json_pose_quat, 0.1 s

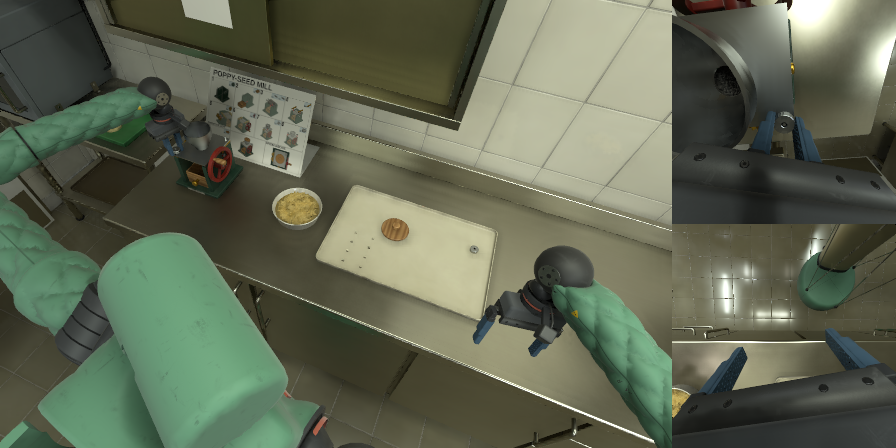R 469 -387 269, -29 0 -96, -36 92 11, 110. L 604 713 160, 0 0 -100, -98 18 0, 25. Base. Camera 35 -197 999, 55 28 -79, 51 -86 5
{"right": {"position": [0.469, -0.387, 0.269], "rotation": [0.146, 0.192, -0.970, -0.029], "gripper": 0.110}, "left": {"position": [0.604, 0.713, 0.160], "rotation": [0.000, -0.640, 0.768, 0.002], "gripper": 0.025}, "base": [0.000, 0.000, 0.000]}

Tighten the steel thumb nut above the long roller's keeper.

{"left": {"position": [0.605, 0.712, 0.161], "rotation": [0.000, -0.443, 0.897, -0.003], "gripper": 0.000}}
